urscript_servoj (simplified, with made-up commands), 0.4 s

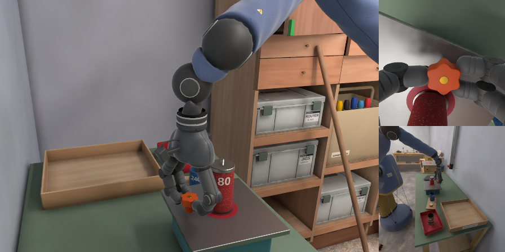R joints 134 8 -129 97 -54 40 -137, 765 41 939, 0 0 -100, 68 -73 0, 25, tips 0 -24 157, 15 25 159, -15 23 159. Torso joints 466. Camera 727 656 1338, 7 -94 -34, -100 -8 2
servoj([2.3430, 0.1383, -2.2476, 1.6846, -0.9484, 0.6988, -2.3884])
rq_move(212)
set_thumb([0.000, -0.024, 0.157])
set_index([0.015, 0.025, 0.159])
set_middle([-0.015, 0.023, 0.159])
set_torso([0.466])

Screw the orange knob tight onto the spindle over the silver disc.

servoj([2.4604, 0.1207, -2.2688, 1.6327, -0.9611, 0.8449, -2.5775])
rq_move(237)
set_thumb([0.000, -0.013, 0.153])
set_index([0.015, 0.014, 0.155])
set_middle([-0.015, 0.016, 0.156])
